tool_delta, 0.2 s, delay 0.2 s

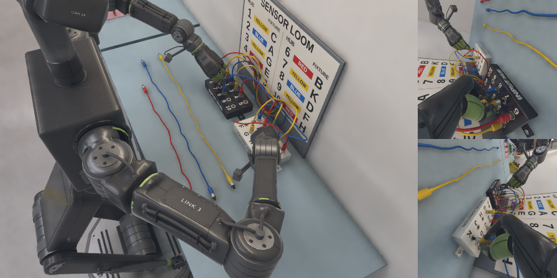R 199 816 583, 56 80 22, -42 4 91, 2, tips 19 35 124, 16 60 125, 7 44 65, -10 43 57, -21 41 52. L 45 812 912, 52 81 28, -42 -5 91, 0, tips 17 -35 124, 16 -56 125, 6 -44 65, -10 -42 58, -22 -41 52. Base. Camera 896, 0 79 61, 100 0 0

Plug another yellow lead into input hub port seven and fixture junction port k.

R503501506501500500498t499505499i500494498m500500500r500500499l500500500 L504501505499500500499t500494498i501506498m500500500r500500500l500500500 B500500500
